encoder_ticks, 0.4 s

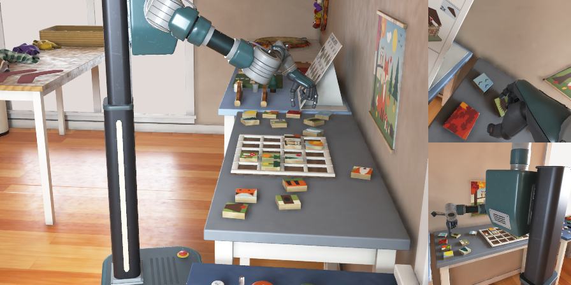R joints 60 9 -79 81 23 -92 92, 590 68 63, 0 1 -100, 92 -40 -1, 41, tips 15 8 124, 15 85 126, 6 44 74, -10 40 66, -21 39 59. Torso joints 733. Base. Camera -55 -1941 589, 14 94 -31, 99 -15 0
2734,2145,1145,2964,2313,1003,3097,41,15,8,124,15,85,126,6,44,74,-10,40,66,-21,39,59,733,0,0,2048

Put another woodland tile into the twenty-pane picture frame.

2789,2010,1138,2657,2348,1071,3119,41,15,8,125,15,85,126,6,44,73,-10,40,66,-21,39,59,733,0,0,2048
